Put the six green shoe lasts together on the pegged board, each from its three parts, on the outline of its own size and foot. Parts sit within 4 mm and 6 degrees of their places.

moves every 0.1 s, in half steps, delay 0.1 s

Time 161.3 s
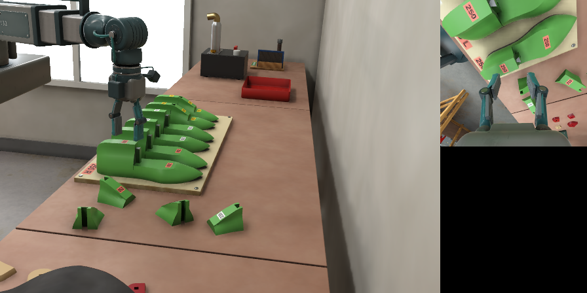C519 R453588525500600501589500454052e433532538

R473506356497454499500
R473510356498454501500
R474514358500456500500
R475522359500460500500
R476530366500462500500
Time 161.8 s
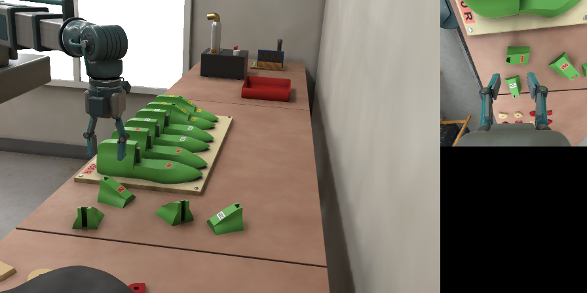C519 R448590495500600500599500485052e430533512

R479540384498470501500
R483548409498476501500
R491546444
R493538470498492501500
R499526489
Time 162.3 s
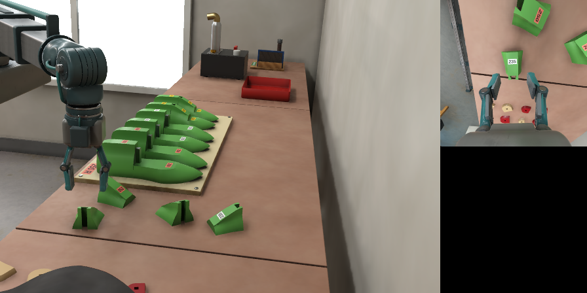C519 R444598472500600501600500506052e428540491

hold
hold
R500500500
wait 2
R501512502
R502526504
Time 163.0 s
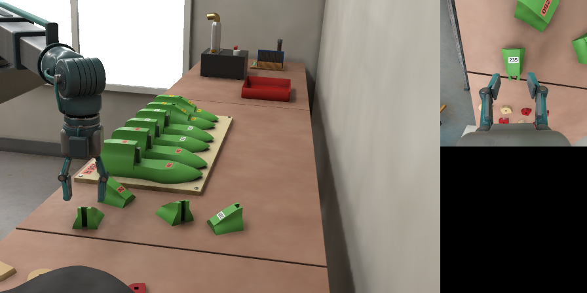C519 R443601471500600500600500508052e428543490

R502538504
R501540502
R500536500
R500526500
hold
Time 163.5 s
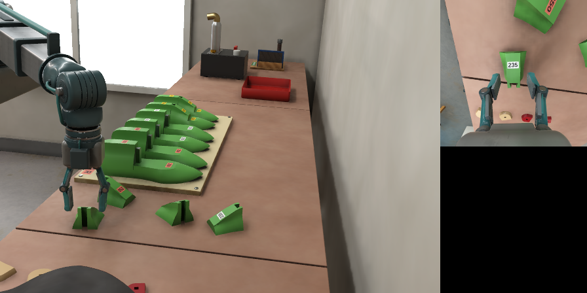C519 R444608471499600500600501508052e428549490

R500506500
R500502500
R500502500499500498460
R500500500499500498460
R500500500500500500460
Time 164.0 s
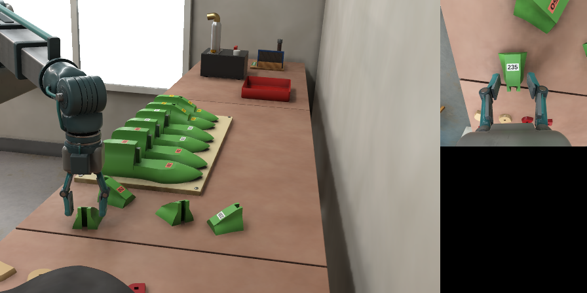C519 R444610471500600500600500508052e428550490

hold
R500500500500500500460
R500500500500500500468
hold
hold
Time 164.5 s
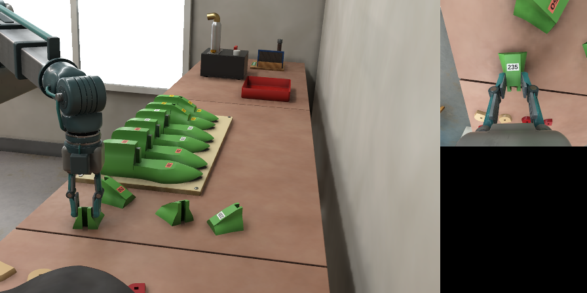C519 R444610471500600500600500508028e428550490

R500498500
R500480500
R500458504
R503428519500506500500
R508410541500512500500
R514406569500520500500
